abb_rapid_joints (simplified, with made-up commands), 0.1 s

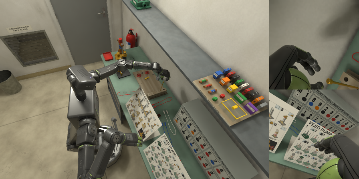R joints 31 94 15 138 -81 93 -132, 305 -315 1205, -1 0 -100, 100 0 -1, 96, tips 15 -12 123, 21 106 124, 4 106 125, -13 107 122, -28 104 102. L joints 94 25 -91 45 72 -53 9, 742 256 1078, 13 21 -97, -97 23 -8, 21, tips 15 -29 124, 24 -65 125, 6 -64 125, -10 -40 66, -21 -40 59. Torso joints 471. Base. Camera 240 -582 2114, 14 59 -80, 98 -19 4
T_ROB_R: MoveAbsJ [30.9,94.1,14.7,137.6,-80.7,92.9,-131.8], v10, fine, tool0;
T_ROB_R: g_MoveTo 96.0;
T_ROB_R: Set_thumb [15.0,-12.1,123.1];
T_ROB_R: Set_index [21.1,105.7,124.2];
T_ROB_R: Set_middle [4.0,106.3,125.3];
T_ROB_R: Set_ring [-12.5,106.7,121.6];
T_ROB_R: Set_little [-28.1,104.4,102.2];
T_ROB_L: MoveAbsJ [93.7,25.1,-90.7,45.2,72.3,-53.5,9.0], v10, fine, tool0;
T_ROB_L: g_MoveTo 20.6;
T_ROB_L: Set_thumb [14.9,-29.0,124.4];
T_ROB_L: Set_index [23.9,-64.7,125.4];
T_ROB_L: Set_middle [6.5,-64.5,125.0];
T_ROB_L: Set_ring [-10.1,-39.9,65.8];
T_ROB_L: Set_little [-21.2,-39.5,59.3];
Set_torso [470.7];
Set_base [0.0,0.0,0.0];

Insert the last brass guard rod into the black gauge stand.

T_ROB_R: MoveAbsJ [30.8,94.2,14.7,137.6,-80.7,92.7,-131.8], v10, fine, tool0;
T_ROB_R: Set_thumb [14.9,-12.0,123.1];
T_ROB_L: MoveAbsJ [92.9,25.5,-90.9,46.2,71.6,-52.8,9.8], v40, fine, tool0;
T_ROB_L: g_MoveTo 20.5;
T_ROB_L: Set_thumb [15.0,-28.9,124.3];
T_ROB_L: Set_middle [6.4,-64.5,125.0];
T_ROB_L: Set_little [-20.8,-39.5,59.5];
Set_base [-0.1,0.0,0.0];
